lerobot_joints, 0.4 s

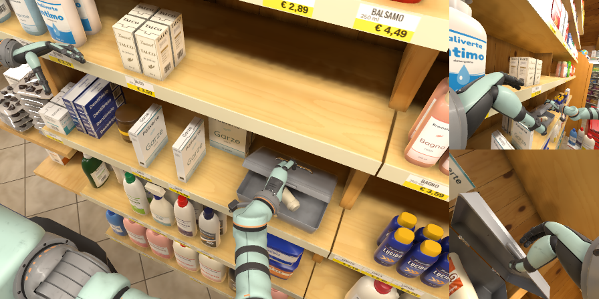R joints 0 85 -15 113 -11 -42 109, 502 -475 165, 73 -21 -65, 67 -1 74, 40, tips 13 11 105, 18 63 105, 4 63 105. L joints 60 63 -21 126 -96 46 -130, 363 41 425, -20 -87 -45, -83 39 -39, 81, tips 13 10 103, 18 -89 104, 3 -89 105. Torso joints 373. Camera -47 -558 948, 56 27 -79, 44 -90 0
{"right_j1.pos": -0.3, "right_j2.pos": 85.4, "right_j3.pos": -14.8, "right_j4.pos": 113.4, "right_j5.pos": -11.2, "right_j6.pos": -41.6, "right_j7.pos": 109.4, "right_grip.pos": 49, "right_thumb_x.pos": 12.8, "right_thumb_y.pos": 10.9, "right_thumb_z.pos": 104.9, "right_index_x.pos": 17.7, "right_index_y.pos": 63.1, "right_index_z.pos": 105.2, "right_middle_x.pos": 3.6, "right_middle_y.pos": 63.1, "right_middle_z.pos": 105.3, "left_j1.pos": 60.1, "left_j2.pos": 62.6, "left_j3.pos": -21.0, "left_j4.pos": 126.2, "left_j5.pos": -96.3, "left_j6.pos": 46.2, "left_j7.pos": -130.3, "left_grip.pos": 100, "left_thumb_x.pos": 12.7, "left_thumb_y.pos": 10.3, "left_thumb_z.pos": 103.3, "left_index_x.pos": 17.8, "left_index_y.pos": -89.0, "left_index_z.pos": 104.3, "left_middle_x.pos": 3.4, "left_middle_y.pos": -89.4, "left_middle_z.pos": 105.3, "t1.pos": 372.7}

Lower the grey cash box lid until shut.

{"right_j1.pos": -12.3, "right_j2.pos": 68.1, "right_j3.pos": -9.0, "right_j4.pos": 111.6, "right_j5.pos": -45.8, "right_j6.pos": -40.8, "right_j7.pos": 124.1, "right_grip.pos": 44, "right_thumb_x.pos": 12.6, "right_thumb_y.pos": 15.9, "right_thumb_z.pos": 104.1, "right_index_x.pos": 17.6, "right_index_y.pos": 60.0, "right_index_z.pos": 104.7, "right_middle_x.pos": 3.6, "right_middle_y.pos": 61.1, "right_middle_z.pos": 104.8, "left_j1.pos": 59.9, "left_j2.pos": 62.6, "left_j3.pos": -21.0, "left_j4.pos": 126.2, "left_j5.pos": -96.3, "left_j6.pos": 46.1, "left_j7.pos": -130.4, "left_grip.pos": 100, "left_thumb_x.pos": 12.7, "left_thumb_y.pos": 10.2, "left_thumb_z.pos": 103.3, "left_index_x.pos": 17.8, "left_index_y.pos": -89.0, "left_index_z.pos": 104.3, "left_middle_x.pos": 3.4, "left_middle_y.pos": -89.4, "left_middle_z.pos": 105.3, "t1.pos": 373.5}
